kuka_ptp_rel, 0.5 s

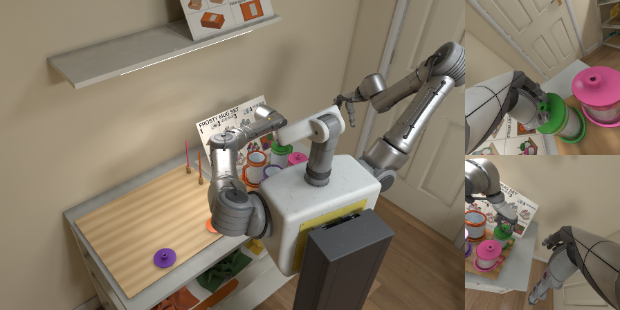R joints -3 145 -31 131 46 -3 88, 488 -465 386, 0 0 -100, 100 0 0, 104, tips 9 -10 133, 25 112 135, 7 113 135, -11 113 131. L joints 82 -1 -76 55 81 -44 -5, 661 -289 182, 4 -1 -100, -26 97 -2, 15, tips 16 -35 133, 26 -66 135, 6 -68 135, -11 -47 60. Torso joints 811. Base. Camera -547 536 1320, 69 -33 -64, -42 -91 1

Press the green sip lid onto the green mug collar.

R: PTP_REL {A1 0.81, A2 -0.04, A3 -0.51, A4 0.53, A5 -0.16, A6 -0.34, A7 -0.01}
L: PTP_REL {A1 0.47, A2 0.94, A3 0.20, A4 1.85, A5 -0.56, A6 -0.48, A7 1.38}
L: GRIP(17.9)
L: SET_thumb({thumb_x -3.3, thumb_y 30.6, thumb_z 11.6})
L: SET_index({index_x 2.1, index_y -15.1, index_z 5.0})
L: SET_middle({middle_x 0.9, middle_y -16.1, middle_z 6.1})
